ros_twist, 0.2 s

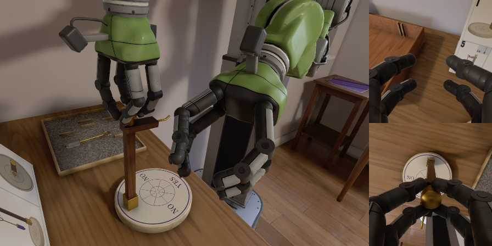R 640 21 247, 0 0 -100, -7 -100 0, 5, tips 19 -12 145, 18 9 144, -18 10 145, -18 -9 145. L 701 199 262, 84 0 -54, 0 -100 0, 36, tips 18 26 146, 18 -26 147, -18 -26 147, -18 26 147. Camera 882 277 430, -74 -45 -49, -56 82 10

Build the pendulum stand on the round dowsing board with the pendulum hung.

right_twist: {linear: {x: 0.000, y: 0.000, z: 0.000}, angular: {x: 0.00, y: 0.00, z: 0.00}}
right_gripper: {position: 0.024}
right_thumb: {thumb_x: 0.000, thumb_y: 0.000, thumb_z: 0.000}
right_index: {index_x: 0.000, index_y: 0.017, index_z: 0.006}
right_middle: {middle_x: 0.000, middle_y: 0.006, middle_z: 0.001}
right_ring: {ring_x: 0.000, ring_y: -0.014, ring_z: 0.002}
left_twist: {linear: {x: 0.000, y: 0.000, z: 0.000}, angular: {x: 0.00, y: 0.00, z: 0.00}}
left_gripper: {position: 0.036}
left_thumb: {thumb_x: 0.000, thumb_y: 0.000, thumb_z: 0.000}
left_index: {index_x: 0.000, index_y: 0.000, index_z: 0.000}
left_middle: {middle_x: 0.000, middle_y: 0.000, middle_z: 0.000}
left_ring: {ring_x: 0.000, ring_y: 0.000, ring_z: 0.000}
